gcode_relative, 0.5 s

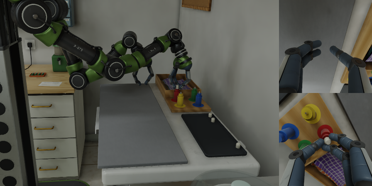R 692 2 97, -11 -3 -99, -86 50 9, 1, tips 0 -11 145, 12 16 146, -12 -3 141. L 530 122 80, 0 0 -100, 100 1 0, 19, tips 0 18 145, 12 -17 146, -12 -17 146. Base. Camera 342 -1245 513, 12 93 -34, 99 -12 2

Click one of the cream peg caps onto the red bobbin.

T1 G91 G1 X-2.5 Y1.7 Z16.0 A1.2 B-4.7 C-0.2 S12.0
T1 M100 (thumb) 0.0 -0.2 1.1
T1 M100 (index) 0.0 -0.2 1.5
T1 M100 (middle) 0.0 10.7 5.5
T2 G91 G1 X0.0 Y0.0 Z0.0 A0.0 B0.0 C0.0 S19.2
